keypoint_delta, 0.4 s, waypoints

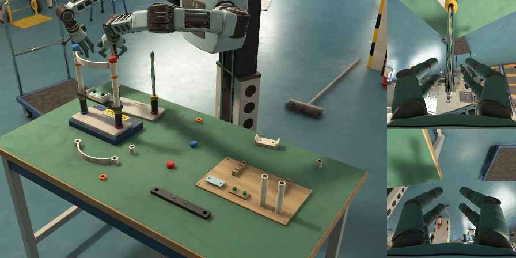R -511 879 2133, 28 92 27, -70 1 71, 29, tips 18 -23 131, 19 23 131, -19 23 131, -19 -22 131. L -351 785 1914, -21 73 65, -95 0 -30, 49, tips 19 32 131, 19 -33 131, -19 -32 131, -19 32 131. Base. Camera 1787, 0 52 85, 100 0 0

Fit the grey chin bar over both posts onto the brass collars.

R500500500503500496497500503i500500500m500500500r500500500 L551402476502508488492508490t500500500i500500500m500500500r500500500 B500500500
